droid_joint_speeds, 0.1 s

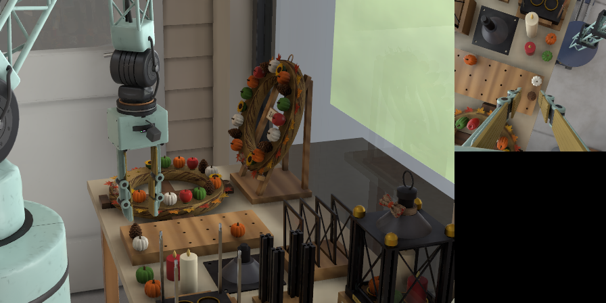R joints 39 47 130 0 3 -48, 485 -363 120, 1 -1 -100, -17 99 -1, 49. Torso joints 283. Base. Camera -1123 -54 858, 89 -29 -35, -31 -95 1

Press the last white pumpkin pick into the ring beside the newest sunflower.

[0.09, 0.09, 0.18, 0.43, -0.26, -0.16, 0.72, 0.000, 0.000, 0.000, 0.00]
